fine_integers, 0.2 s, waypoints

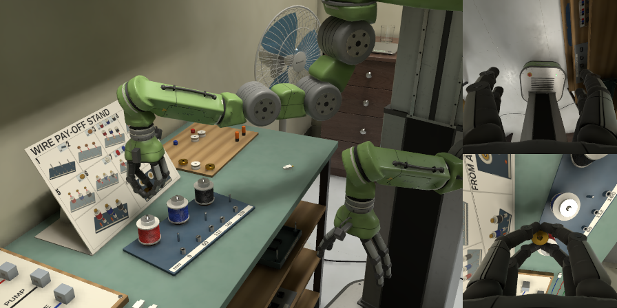R 570 -448 122, 0 0 -100, -45 89 0, 0, tips 19 -5 145, 18 9 146, -18 6 146, -18 -6 146. L 388 35 31, 0 0 -100, 0 -100 0, 126, tips 18 74 147, 18 -74 147, -18 -74 147, -18 74 147. Base. Camera 1205 430 748, -65 -61 -45, -67 74 -3
56972,-44818,12152,7208,-30534,-51,0,1939,-548,14546,1842,852,14565,-1842,620,14556,-1842,-632,14571,38793,3462,3082,-31399,1,27,12610,1842,7400,14657,1842,-7409,14653,-1842,-7409,14653,-1842,7407,14654,0,0,0

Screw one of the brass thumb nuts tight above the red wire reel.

60166,-41829,12596,7270,-30554,-44,0,1870,152,14186,1842,-229,14086,-1842,-503,14020,-1842,564,14004,38771,3447,3087,-31415,4,12,12610,1842,7400,14657,1842,-7409,14653,-1842,-7409,14653,-1842,7407,14654,-32,-9,-1
